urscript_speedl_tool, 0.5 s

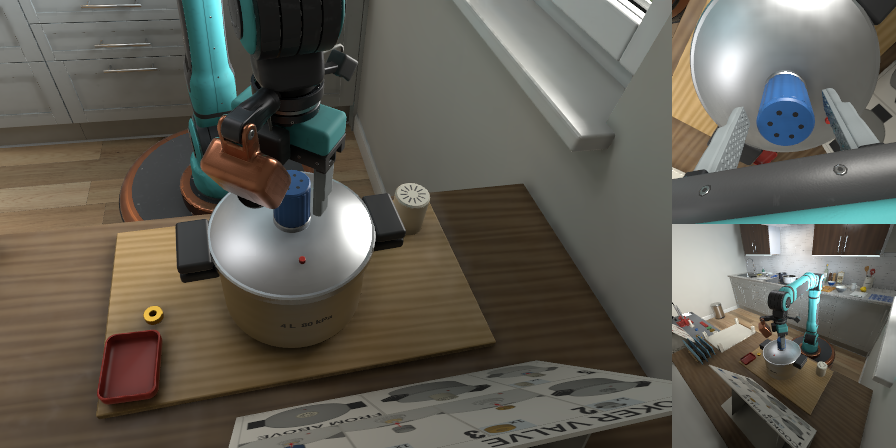R -32 396 396, 0 100 0, 90 0 -44, 70. Camera 614, 4 75 66, 100 -6 0

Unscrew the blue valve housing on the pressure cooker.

speedl(in_tool([0.001, 0.002, 0.002, 0.00, 0.00, 0.00]), a=5)
rq_move(175)
